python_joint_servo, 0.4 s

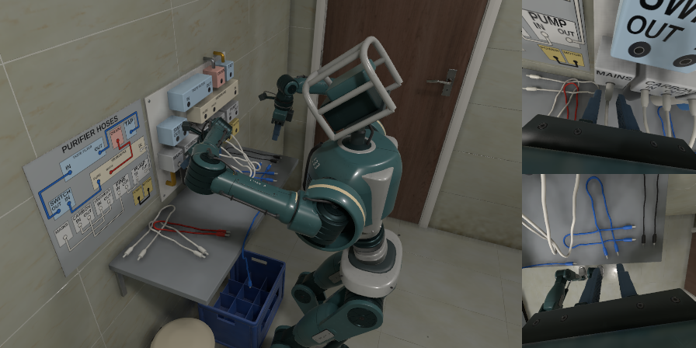R joints 117 77 -97 126 100 -95 41, 366 -311 1052, 17 2 -99, 15 -99 1, 28. L joints 109 13 -103 90 68 -71 81, 580 -5 1052, 65 -3 -76, -5 -100 0, 28. Torso joints 375. Base. Camera -62 955 1763, 30 -78 -56, -93 -37 1
right.servo_j([2.049, 1.346, -1.694, 2.201, 1.742, -1.663, 0.709])
right.gripper.move(0.028)
left.servo_j([1.901, 0.233, -1.797, 1.578, 1.182, -1.247, 1.411])
left.gripper.move(0.028)
torso.move(0.375)
base.move(0.000, 0.000, 0.000)

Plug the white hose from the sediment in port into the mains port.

right.servo_j([2.047, 1.347, -1.696, 2.202, 1.740, -1.660, 0.709])
left.servo_j([1.980, 0.304, -1.728, 1.738, 1.307, -1.260, 1.309])
torso.move(0.376)
